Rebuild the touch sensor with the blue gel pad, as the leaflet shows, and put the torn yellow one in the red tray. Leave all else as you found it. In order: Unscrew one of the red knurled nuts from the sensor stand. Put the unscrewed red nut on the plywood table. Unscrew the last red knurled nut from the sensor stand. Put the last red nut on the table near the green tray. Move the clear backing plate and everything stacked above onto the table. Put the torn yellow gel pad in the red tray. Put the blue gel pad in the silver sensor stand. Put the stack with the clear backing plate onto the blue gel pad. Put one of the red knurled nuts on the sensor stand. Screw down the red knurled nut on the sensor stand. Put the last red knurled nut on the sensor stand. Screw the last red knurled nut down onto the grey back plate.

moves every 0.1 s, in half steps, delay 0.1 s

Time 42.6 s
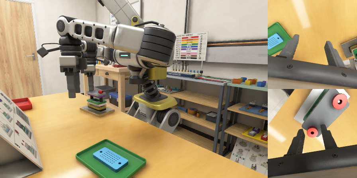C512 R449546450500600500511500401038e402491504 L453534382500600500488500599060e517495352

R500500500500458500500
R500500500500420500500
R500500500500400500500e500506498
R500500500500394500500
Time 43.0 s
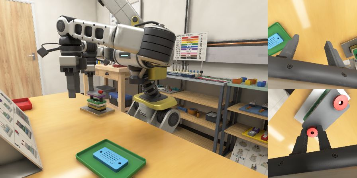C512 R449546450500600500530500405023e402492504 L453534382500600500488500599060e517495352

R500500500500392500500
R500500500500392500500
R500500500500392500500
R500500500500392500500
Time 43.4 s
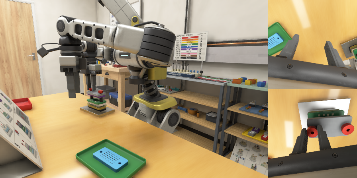C512 R449546450500600500590500456023e402494504 L453534382500600500488500599060e517495352

R500500500500392500500e500506498
R500500500500390500500
R500500500500390500500
R500500500500392500500
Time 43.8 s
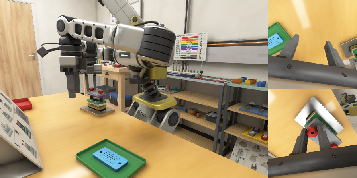C512 R449546450500600500593500536023e402497504 L453534382500600500488500599060e517495352

R500500500500392500500
R500500500500392500500
R500500500500392500500
R500500500500392500500e500502500
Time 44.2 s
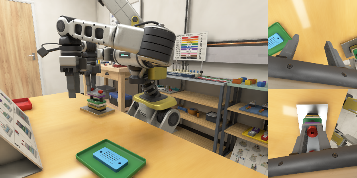C512 R449546450500600500538500593023e401499504 L453534382500600500488500599060e517495352

R500500500500392500500
R500500500500392500500
R500502500500390500500
R500502500500390500500
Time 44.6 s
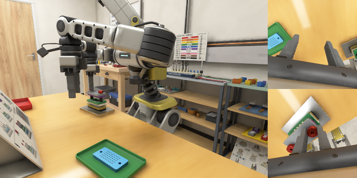C512 R449545450500600500459500591023e401501503 L453534382500600500488500599060e517495352

R500502500500392500500
R500502500500392500500
R500502500500392500500e500500500
R500502500500392500500
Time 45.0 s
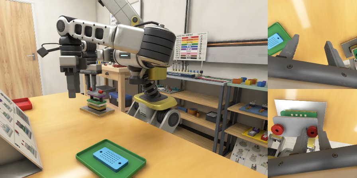C512 R449545450500600500405500532023e402503503 L453534382500600500488500599060e517495352

R500502500500394500500
R500502500500410500500
R500502500500430500500
R500502500500460500500
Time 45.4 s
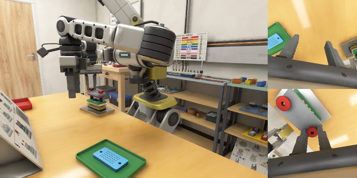C512 R449545450500600500409500458023e402504503 L453534382500600500488500599060e517494352

hold
hold
R500500500500518500515
R500500500500538500500
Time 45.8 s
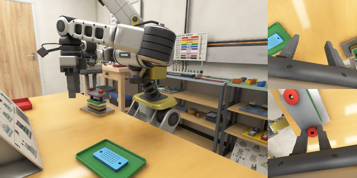C512 R449545450500600500418500442023e402504502 L453534382500600500488500599060e517494352

R500500500500568500500
R500500500500596500500
R500500500500608500500
R500500500500610500500
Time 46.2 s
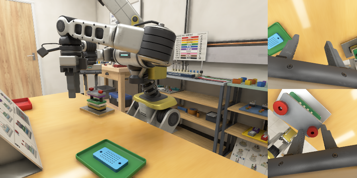C512 R449545450500600500401500487038e402504503 L453534382500600500488500599060e517494352

R500500500500612500500e498486501
R500500500500612500500
R500498500500610500500
R500498500500610500500
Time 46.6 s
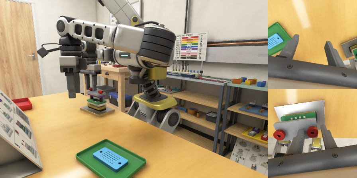C512 R449546450500600500424500565038e402502503 L453534382500600500488500599060e517495352

R500500500500610500500
R500502500500610500500
R500500500500610500500e499484504
R500500500500610500500
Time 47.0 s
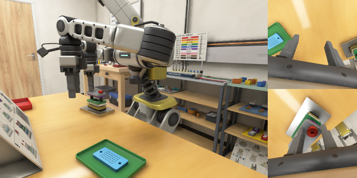C512 R449545450500600500497500600038e401500503 L453534382500600500488500599060e517495352

R500500500502610500500
R500500500500612500500
R500500500500612500500
R500500500500610500500
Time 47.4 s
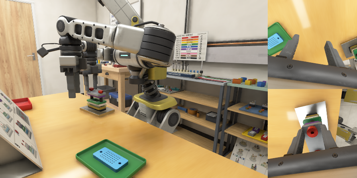C512 R449545450500600500572500569038e402497504 L453534382500600500488500599060e517495352

R500500500500610500500
R500500500500610500500e502484500
R500500500500610500500
R500500500500610500500
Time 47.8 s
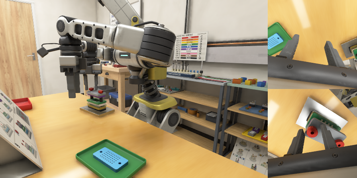C512 R449546450500600500600500493038e402495504 L453534382500600500488500599060e517495352

R500500500500610500500
R500498500498610500500
R500500500498610500500e501486504
R500500500500608500500
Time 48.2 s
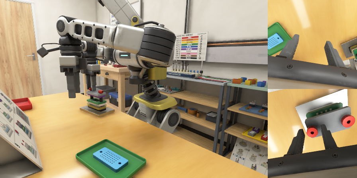C512 R449545450500600500562500422038e402493504 L453534382500600500488500599060e517495352

R500500500500592500500
R500500500500566500462
R500500500500512500500
R500500500500458500500
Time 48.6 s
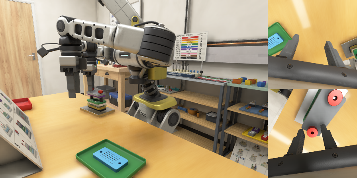C512 R449545450500600500500500400033e402490504 L453534382500600500488500599060e517495352

R500500500500420500500e498508501
R500500500500400500500
R500500500500394498500
R500500500500392498500
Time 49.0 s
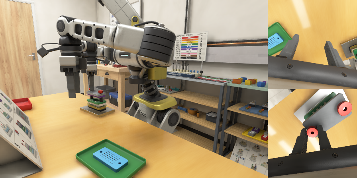C512 R449545450499600500548500412024e402492504 L453534382500600500488500599060e517495352

R500500500500392500500e500506498
R500500500500390500500
R500500500500390500500
R500500500500392500500
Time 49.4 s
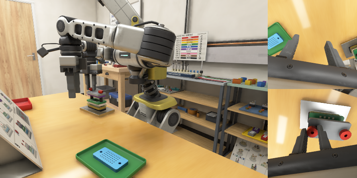C512 R449545450500600500599500486024e402495504 L453534382500600500488500599060e517495352

R500500500500392500500
R500500500500392500500
R500500500500392500500
R500500500500392500500e500504500
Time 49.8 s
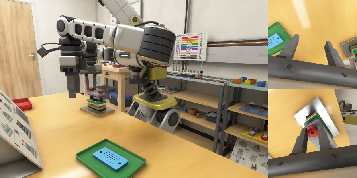C512 R449545450500600500584500554024e402497504 L453534382500600500488500599060e517495352

R500500500500392500500
R500500500500392500500
R500502500500390500500
R500502500500390500500
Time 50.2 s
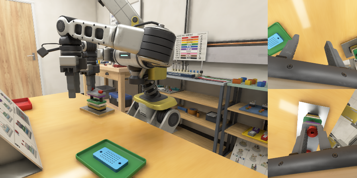C512 R449545450500600500519500598024e401499503 L453534382500600500488500599060e517495352

R500502500500392500500
R500502500500392500500e500502500
R500502500500392500500
R500502500500392500500
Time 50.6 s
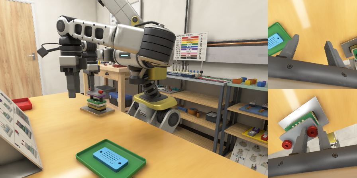C512 R449545450500600500441500581024e402501503 L453534382500600500488500599060e517495352

R500502500500392500500
R500502500500392500500
R500502500500392500500
R500502500500394500500
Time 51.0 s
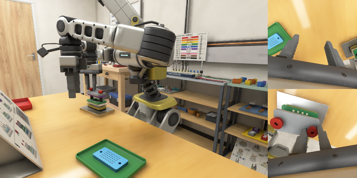C512 R449545450500600500401500512024e402503503 L453534382500600500488500599060e517495352

R500502500500408500500
R500502500500430500500
R500502500500462500500
R500502500500486500500
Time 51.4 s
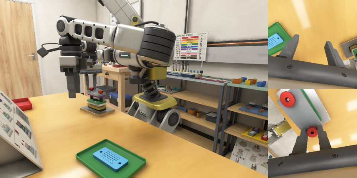C512 R449545450500600500415500447024e402505503 L453534382500600500488500599060e517495352

hold
hold
R500500500500518500514
R500500500500540500500
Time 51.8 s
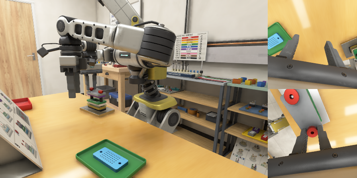C512 R449545450500600500419500442024e402505503 L453534382500600500488500599060e517495352

R500500500500570500500e500486502
R500500500500596500500
R500500500500608500500
R500500500500610500500
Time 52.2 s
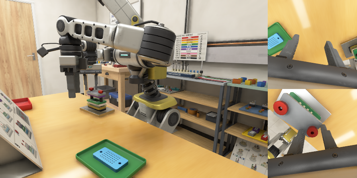C512 R449545450500600500401500487038e402503503 L453534382500600500488500599060e517494352

R500500500500610500500
R500500500500612500500
R500500500500612500500
R500500500500610500500e500486502 Le500502500
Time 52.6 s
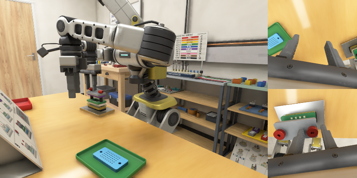C512 R449545450500600500424500565038e402502503 L453534382500600500488500599060e517494352

R500500500500610500500
R500500500500610500500
R500500500500610500500
R500500500500610500500
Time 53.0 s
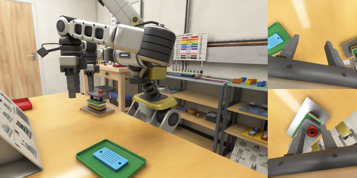C512 R449545450500600500497500600038e401500503 L453534382500600500488500599060e517495352

R500500500500610500500e499484504
R500500500500610500500
R500498500500610500500
R500500500500610498500
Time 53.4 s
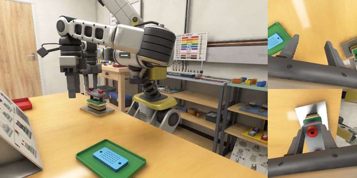C512 R449545450500600500572501569038e402497504 L453534382500600500488500599060e517495352

R500500500500612498500
R500500500500612500500
R500500500500610500500e501484502
R500500500500610500500
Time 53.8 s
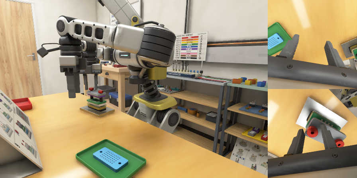C512 R449545450500600500600500493038e402495504 L453534382500600500488500599060e517495352

R500500500500610500500
R500500500500610500500
R500500500500610500500
R500500500500608500500
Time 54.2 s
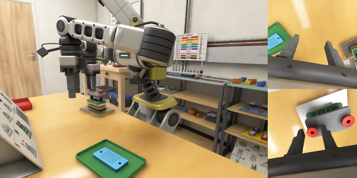C512 R449545450500600500562500422038e402492504 L453534382500600500488500599060e517495352

R500500500500592500500e501484502
R500500500500564500462
R500500500500512500500
R500500500500460500500
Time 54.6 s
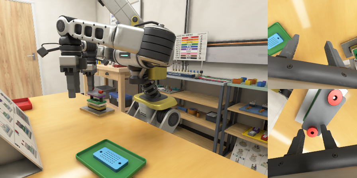C512 R449545450500600500500500400036e402489505 L453534382500600500488500599060e517495352

R500500500500420500500
R500500500500400500500
R500500500500392500500
R500500500500392500500
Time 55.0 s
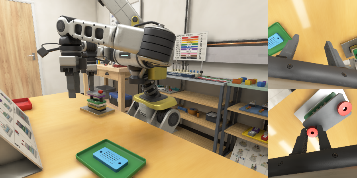C512 R449545450500600500548500412023e402492504 L453534382500600500488500599060e517495352

R500500500500392500500e500508498
R500500500500392500500
R500500500500392500500
R500500500500390500500
